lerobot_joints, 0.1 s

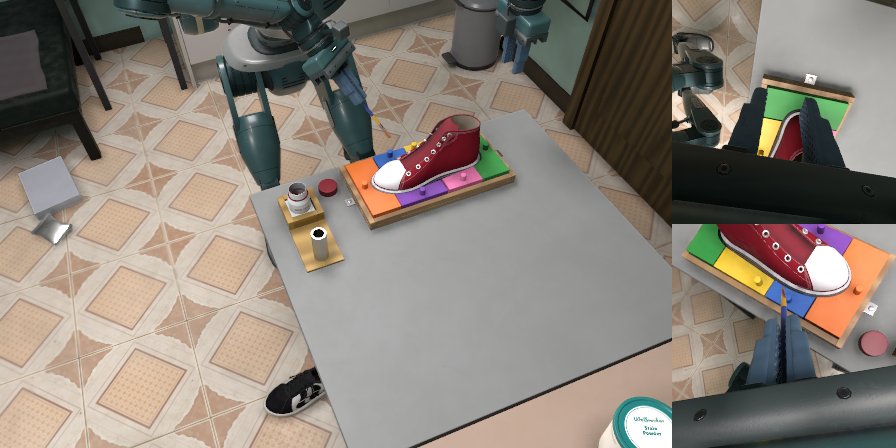R joints 122 17 -112 137 -124 56 -85, 338 39 893, 50 41 -76, 67 -74 3, 6. L joints 108 72 -95 110 99 -100 -52, 402 351 922, -1 0 -100, 100 -1 -1, 30. Torso joints 270. Base. Camera 1222 -303 1647, -61 19 -77, 36 93 -6
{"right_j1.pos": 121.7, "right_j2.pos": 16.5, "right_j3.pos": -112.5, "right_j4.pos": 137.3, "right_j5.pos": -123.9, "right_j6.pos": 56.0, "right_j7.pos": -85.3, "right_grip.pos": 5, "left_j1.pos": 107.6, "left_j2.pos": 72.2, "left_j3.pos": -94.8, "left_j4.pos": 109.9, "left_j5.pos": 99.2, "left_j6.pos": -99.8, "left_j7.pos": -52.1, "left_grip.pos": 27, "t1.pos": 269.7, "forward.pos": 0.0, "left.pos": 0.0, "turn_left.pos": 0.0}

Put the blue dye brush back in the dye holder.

{"right_j1.pos": 126.9, "right_j2.pos": 24.0, "right_j3.pos": -112.7, "right_j4.pos": 130.8, "right_j5.pos": -98.1, "right_j6.pos": 52.0, "right_j7.pos": -101.6, "right_grip.pos": 0, "left_j1.pos": 107.6, "left_j2.pos": 72.1, "left_j3.pos": -94.8, "left_j4.pos": 109.8, "left_j5.pos": 99.2, "left_j6.pos": -99.7, "left_j7.pos": -52.2, "left_grip.pos": 27, "t1.pos": 269.6, "forward.pos": 0.1, "left.pos": 0.1, "turn_left.pos": 0.0}
